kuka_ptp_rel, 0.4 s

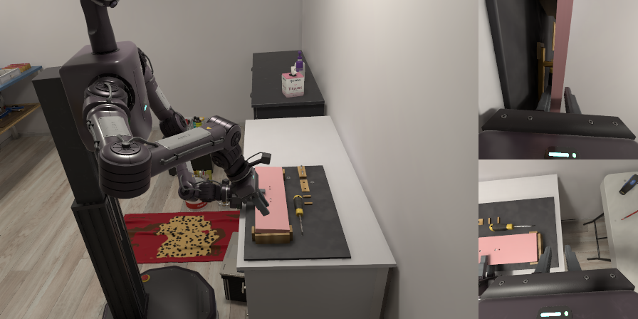R joints 73 77 -86 125 -64 -33 -39, 455 -306 222, 45 -8 -89, -17 -99 0, 26. L joints 23 8 -101 58 71 -20 -42, 495 -18 57, 98 -17 -11, 11 -2 99, 24. Torso joints 808. Base. Camera 320 -1122 863, 8 86 -50, 99 -13 -7

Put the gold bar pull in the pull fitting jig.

L: PTP_REL {A1 -0.29, A2 0.33, A3 -0.16, A4 0.66, A5 0.52, A6 0.05, A7 -0.46}
L: GRIP(47.6)
